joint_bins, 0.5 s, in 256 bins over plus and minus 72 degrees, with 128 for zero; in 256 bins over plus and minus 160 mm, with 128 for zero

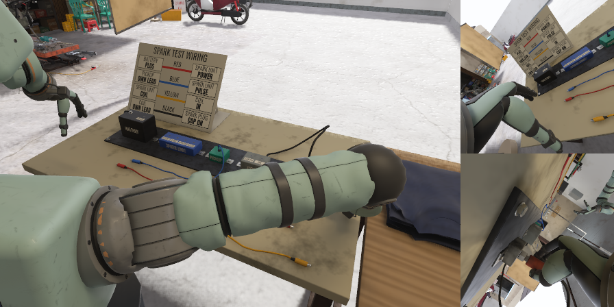R joints 61 98 -104 75 30 77 -60, 507 -547 62, 97 -2 -24, 4 100 7, 7, tips 8 31 102, 17 51 106, 3 50 103. L joints 118 61 -80 126 107 -101 124, 460 80 220, 0 1 -100, -100 0 0, 81, tips 13 10 103, 18 -89 104, 3 -90 105. Torso joints 189. Base. Camera -166 -334 572, 82 2 -57, 3 -100 1

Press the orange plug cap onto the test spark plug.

128 128 128 128 128 128 129 115 131 114 130 128 141 128 128 143 130 127 128 128 127 128 128 127 255 128 128 128 128 128 128 128 128 128 128 128 128 128
